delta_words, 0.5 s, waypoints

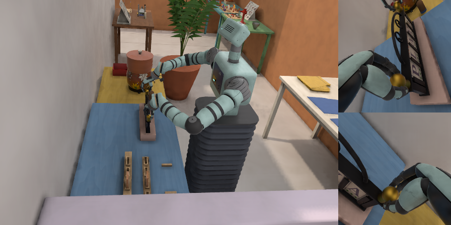R -76 942 1672, 0 100 0, -100 0 -10, 24, tips 8 18 104, 16 57 106, 2 53 104. L -38 942 1354, 0 100 0, 57 0 -82, 27, tips 13 -19 105, 17 -59 105, 4 -59 105. Base. Camera 1113, 5 55 83, 100 -9 0

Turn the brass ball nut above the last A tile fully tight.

R right 2 near 1 ccw 37 open 12t505496500i499507500m501510501 L right 0 cw 2 close 19t502472490i500518494m500510496 B500500500
